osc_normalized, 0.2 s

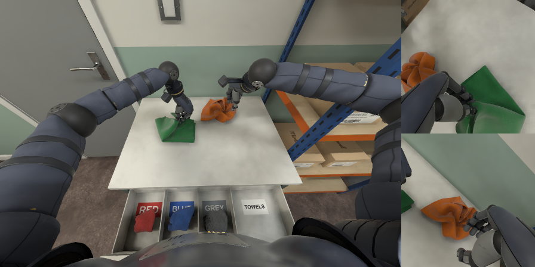R 573 -183 972, 0 0 -100, 100 8 0, 33, tips 15 23 124, 21 71 125, 4 71 125, -13 71 122, -28 73 109. L 577 56 895, 6 42 -90, 13 90 43, 0, tips 15 -40 126, 22 -54 127, 4 -53 125, -12 -47 122, -28 -49 109. Base. Head -5 52. Camera 125 -7 1355, 61 -5 -79, -9 -100 0

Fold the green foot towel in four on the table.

[0.000, 0.000, 0.000, 0.000, 0.000, 0.000, 0.32, 0.000, 0.000, 0.000, 0.000, 0.000, 0.000, 0.000, 0.000, 0.000, 0.000, 0.000, 0.000, 0.000, 0.000, 0.000, 0.006, 0.058, 0.041, -0.042, 0.004, 0.000, 1.00, 0.000, 0.000, 0.000, 0.000, 0.000, 0.000, 0.000, 0.000, 0.000, 0.000, 0.000, 0.000, 0.000, 0.000, 0.000, 0.000, 0.000, 0.000, 0.000, 0.000]
